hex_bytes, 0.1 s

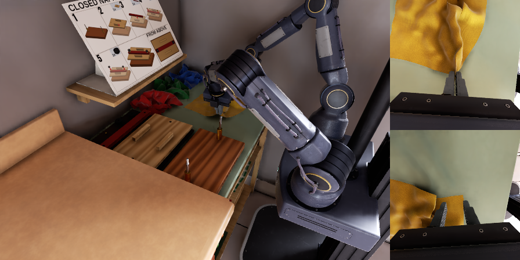R 270 644 1129, 0 100 -1, 89 0 -45, 35. L 114 621 941, 15 94 30, 89 0 -45, 3. Base. Camera 680, 1 61 79, 100 -1 0

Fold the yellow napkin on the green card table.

7FC800842800800800AE7800800800800800800F4A800800800
